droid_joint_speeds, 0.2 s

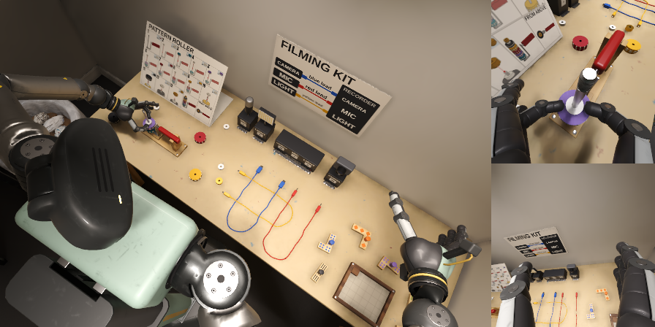R joints 87 133 -58 128 -41 20 -154, 400 -535 600, 92 9 -39, 2 -98 -20, 126, tips 0 -75 145, 23 74 147, 0 74 147, -23 74 147. L joints 68 78 -116 89 -12 32 134, 456 396 80, 31 -64 -70, -90 -44 0, 27, tips 0 25 129, 23 -81 144, 0 -20 131, -23 -81 144. Torso joints 858. Base. Camera 64 -264 1217, 36 17 -92, 52 -86 4

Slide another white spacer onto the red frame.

[0.00, 0.00, 0.00, 0.00, 0.00, 0.00, 0.00, 0.00, 0.000, 0.000, 0.000, 0.000, 0.000, 0.000, 0.000, 0.000, 0.000, 0.000, 0.000, 0.000, 0.05, 0.09, 0.01, 0.02, -0.09, 0.06, -0.06, 0.67, 0.000, 0.013, -0.001, 0.000, -0.037, -0.022, 0.000, -0.006, 0.000, 0.000, -0.043, -0.027, 0.000, 0.000, 0.000, 0.00]
